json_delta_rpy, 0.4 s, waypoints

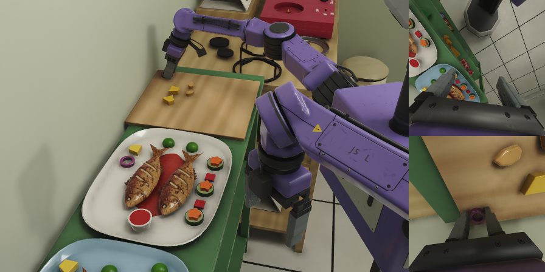R 416 -798 30, 28 -13 -95, 44 90 0, 36. L 370 139 266, 0 0 -100, -37 93 0, 94. Base. Camera 589 638 844, -16 -78 -61, -98 21 0

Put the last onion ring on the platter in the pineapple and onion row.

{"right": {"position": {"x": 3.8, "y": 10.0, "z": 25.6}, "rotation": {"roll": 0.0, "pitch": -0.1, "yaw": 0.0}, "grip": 0.38}, "left": {"position": {"x": 0.1, "y": 0.0, "z": 0.0}}}
